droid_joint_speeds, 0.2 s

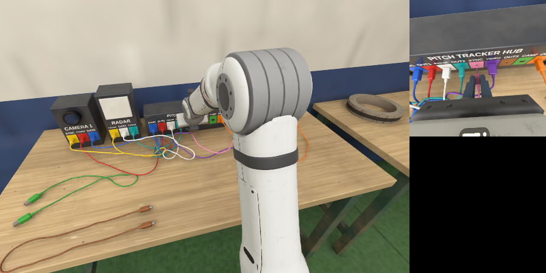R joints -6 19 108 -10 14 12, 681 58 59, 63 3 -77, 4 -100 0, 12. Torso joints 335. Base. Head -12 38. Camera 8 133 530, 77 -16 -61, -20 -98 0

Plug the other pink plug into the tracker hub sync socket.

[0.00, 0.04, -0.05, 0.01, 0.01, -0.01, 1.00, 0.000, 0.000, 0.000, 0.00, 0.00, 0.00]
